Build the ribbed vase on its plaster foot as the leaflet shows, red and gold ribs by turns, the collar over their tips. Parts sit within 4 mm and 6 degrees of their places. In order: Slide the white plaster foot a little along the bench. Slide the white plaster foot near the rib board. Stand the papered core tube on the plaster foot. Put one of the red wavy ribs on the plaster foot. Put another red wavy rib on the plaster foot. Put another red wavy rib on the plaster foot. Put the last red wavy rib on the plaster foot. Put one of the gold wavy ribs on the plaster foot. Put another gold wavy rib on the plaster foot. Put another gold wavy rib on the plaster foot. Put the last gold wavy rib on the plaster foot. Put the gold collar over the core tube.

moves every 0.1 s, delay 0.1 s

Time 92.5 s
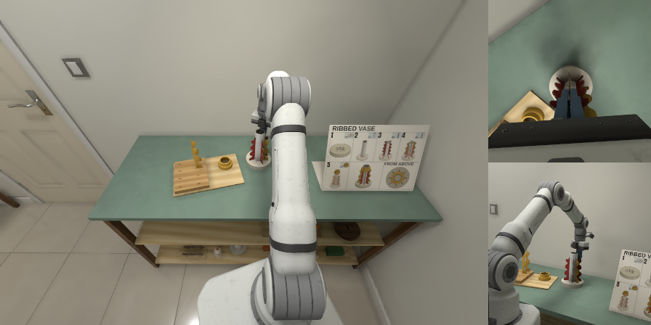C545 R524649437500600500592501460003e524552351

R500510500
R500509500
R500505500
hold
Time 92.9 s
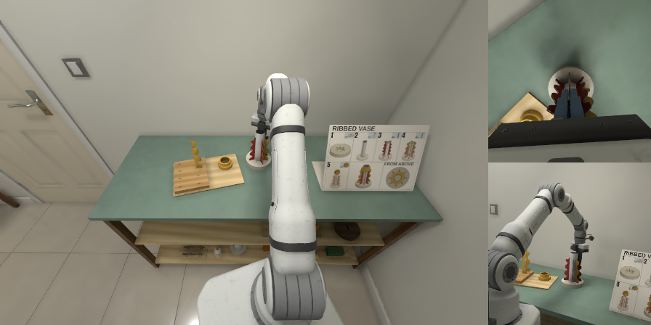C545 R524652437500600500592500460003e524553352

hold
R500503500500500500511
hold
hold
hold
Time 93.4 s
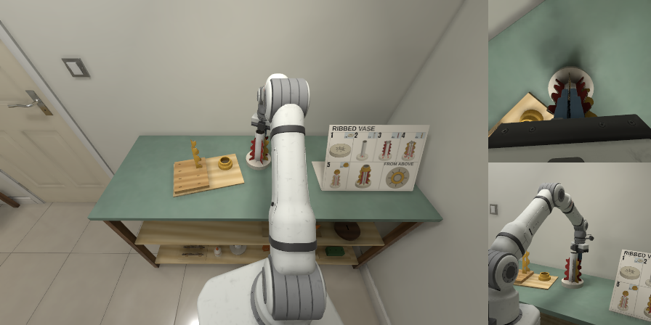C545 R524653437500600500592500460008e524554352

hold
hold
hold
hold
